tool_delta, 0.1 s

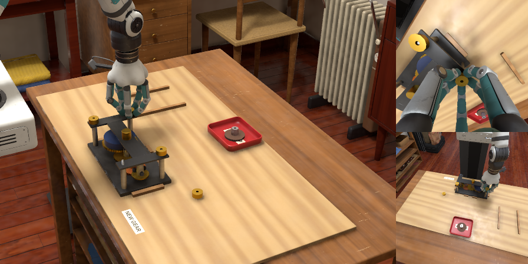R -172 882 1527, 0 100 0, 95 1 33, 20, tips 0 -18 147, 18 -5 146, 10 14 147, -12 14 147, -17 -5 147. Base. Camera 1748, 1 53 85, 100 -1 0

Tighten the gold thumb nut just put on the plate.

R499500500500500553485t500513493i483507490m488485489r512485489l519502490 B500500500
